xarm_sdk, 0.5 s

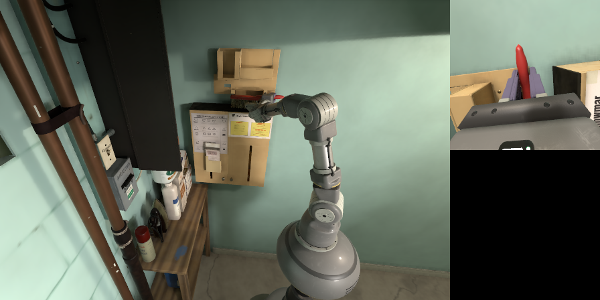R 541 -242 1546, 44 -90 0, -5 -2 -100, 22. Camera -199 672 1973, 65 -52 -55, -62 -78 0
arm.set_servo_cartesian([540.6, -241.8, 1546.0, -90.1, -2.9, -153.9])
arm.set_gripper_position(196)

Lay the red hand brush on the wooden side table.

arm.set_servo_cartesian([524.1, -226.8, 1554.9, -90.0, -2.1, -154.2])
arm.set_gripper_position(0)
